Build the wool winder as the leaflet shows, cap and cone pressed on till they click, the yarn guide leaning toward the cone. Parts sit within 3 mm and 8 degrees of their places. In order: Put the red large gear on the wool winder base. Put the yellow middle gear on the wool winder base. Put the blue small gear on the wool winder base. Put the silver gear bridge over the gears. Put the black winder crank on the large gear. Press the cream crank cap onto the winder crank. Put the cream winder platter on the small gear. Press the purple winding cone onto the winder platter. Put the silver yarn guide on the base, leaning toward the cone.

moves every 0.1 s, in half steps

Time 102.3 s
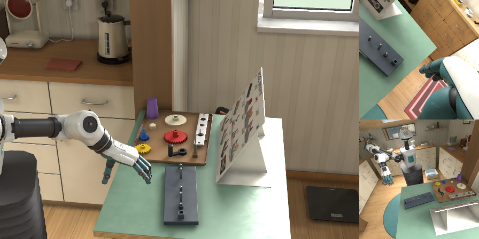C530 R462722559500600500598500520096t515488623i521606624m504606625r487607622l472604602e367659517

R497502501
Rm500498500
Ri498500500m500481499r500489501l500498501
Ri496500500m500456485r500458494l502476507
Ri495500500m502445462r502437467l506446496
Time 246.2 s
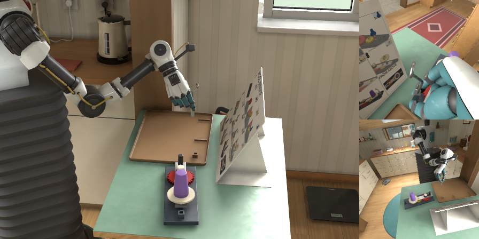C530 R511721665538592510524500403000t515536624i518554625m507545563r490543556l478541551e424722667

R490492474500444500500
R490502476500446500500
R491502478500448500500
R492504480500452500500
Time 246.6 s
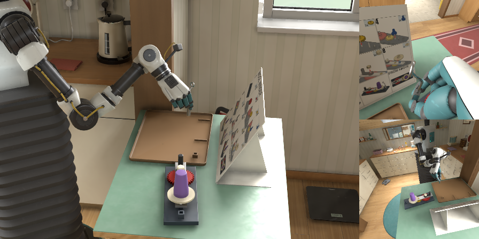C530 R507720661532592523558500418000t516536624i518554625m507545563r490543556l478541551e420726651

R493504483500458500500
R497504486500468500500
R498504490500476500500
R502504493500484500500
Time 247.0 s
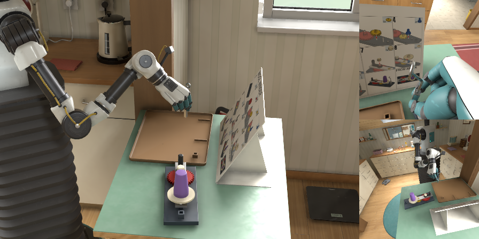C530 R505720659526592529575500434000t516536624i518554625m507545563r490543556l478541551e417726635

R503504497500490500500
hold
R504504499t506523490
hold
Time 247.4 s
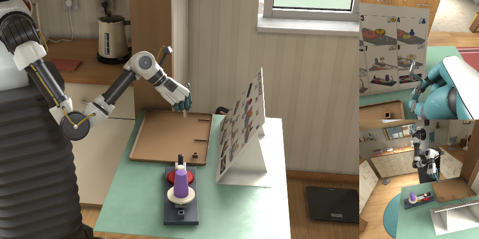C530 R505720658525592531578500437000t516536624i518554625m507545563r490543556l478541551e417725632

hold
hold
hold
R504506494
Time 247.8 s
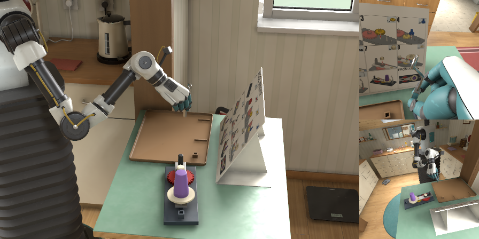C530 R505720658525592531578500437000t518536624i518555626m507545563r490543556l478541551e417725632

Rt503522491i503477489
hold
hold
hold
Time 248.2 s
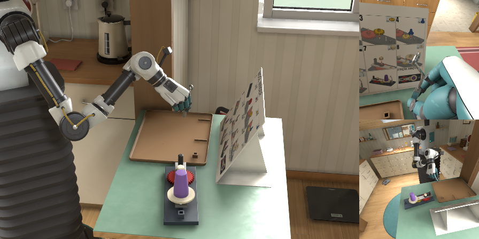C530 R505720658525592531578500437000t519536624i516555625m507545563r490543556l478541551e416725631

Rt501522491 B499498500
B497493500
B495488500
B493483500
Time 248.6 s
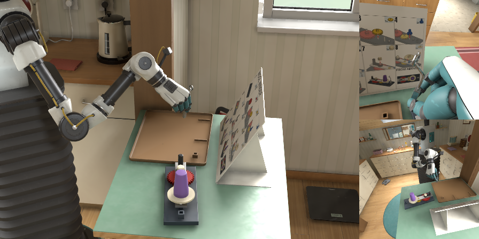C530 R505720656525592530577500437000t519536624i516555625m507545563r490543556l478541551e416725628

B491477500
B489470502
Rt500522491 B487466503
B485463501
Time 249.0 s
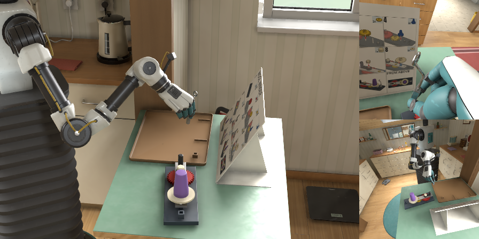C530 R508721646523592530578501437000t518536624i516555625m507545563r490543556l478541551e415724612

R479494474 B483462498
B482461498
R496500491 B481460498
R506504493 B481459498
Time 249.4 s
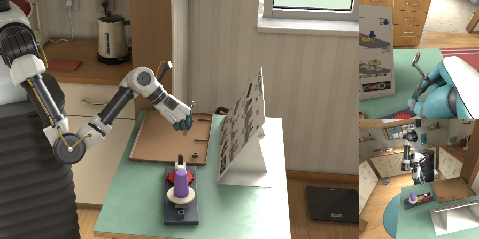C530 R505720625525592530578500437000t518536624i516555625m507545563r490543556l478541551e414724592

Rt500522491 B481457499
R503504486 B481456499
B481457499
R497502486 B482458499
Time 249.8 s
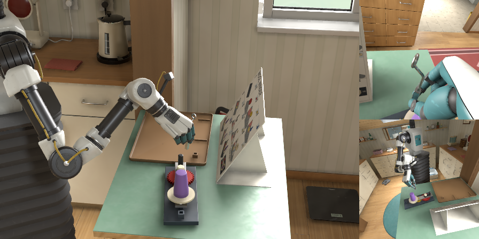C530 R506720605524592530578500437000t517536624i516555625m507545563r490543556l478541551e414724572

B483460499
R499504492 B484462499
R502504510 B484462498
R505504524 B486468499
